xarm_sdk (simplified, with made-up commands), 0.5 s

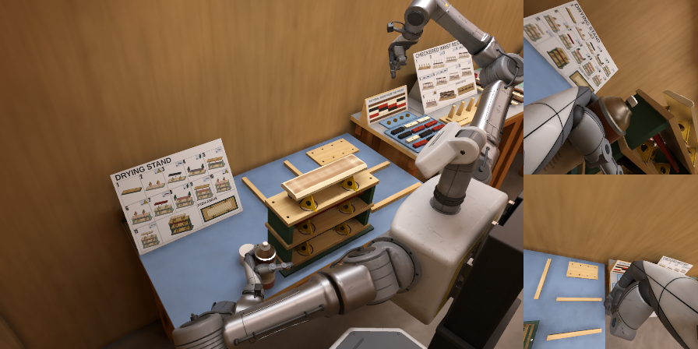R 471 -446 502, -20 18 -96, 72 -64 -26, 0, tips 22 47 87, 19 52 134, 7 47 81, -11 44 71. L 437 183 126, -1 -100 6, -100 1 -3, 63, tips 7 24 127, 21 -53 122, 4 -56 119, -13 -55 118. Base. Camera -141 785 1085, 57 -54 -62, -70 -72 -1
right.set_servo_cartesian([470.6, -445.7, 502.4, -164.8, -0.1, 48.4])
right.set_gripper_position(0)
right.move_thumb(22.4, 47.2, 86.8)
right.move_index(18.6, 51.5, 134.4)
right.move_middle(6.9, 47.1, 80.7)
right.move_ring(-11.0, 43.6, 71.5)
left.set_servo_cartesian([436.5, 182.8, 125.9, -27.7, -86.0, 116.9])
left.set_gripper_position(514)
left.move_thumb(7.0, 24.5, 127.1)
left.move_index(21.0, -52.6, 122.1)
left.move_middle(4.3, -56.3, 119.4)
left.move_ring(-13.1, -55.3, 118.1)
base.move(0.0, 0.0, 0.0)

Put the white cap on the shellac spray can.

right.set_servo_cartesian([470.6, -445.6, 502.4, -164.8, -0.1, 48.4])
right.move_thumb(22.5, 47.7, 87.5)
right.move_index(18.2, 51.4, 134.8)
right.move_ring(-11.0, 43.6, 71.4)
left.set_servo_cartesian([436.4, 182.6, 126.1, -28.4, -86.1, 117.7])
left.set_gripper_position(847)
left.move_thumb(9.1, 10.2, 132.8)
left.move_index(24.4, -110.3, 135.5)
left.move_middle(5.5, -110.6, 135.6)
left.move_ring(-12.2, -107.4, 132.1)
